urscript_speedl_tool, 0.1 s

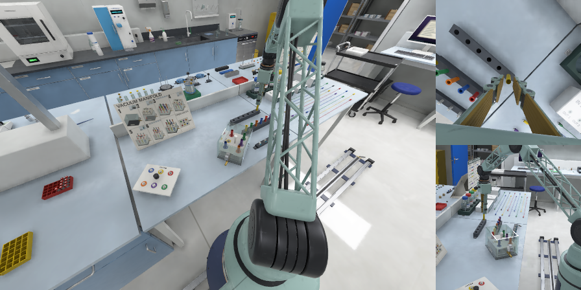R 319 605 1014, 0 100 0, 40 0 92, 30. Base. Head -33 48. Camera 727, 0 74 67, 100 0 0

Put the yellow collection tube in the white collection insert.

speedl(in_tool([0.000, 0.000, 0.000, 0.00, 0.00, 0.00]), a=5)
rq_move(255)
set_base([0.000, 0.000, 0.00])
set_head([0.00, 0.00])
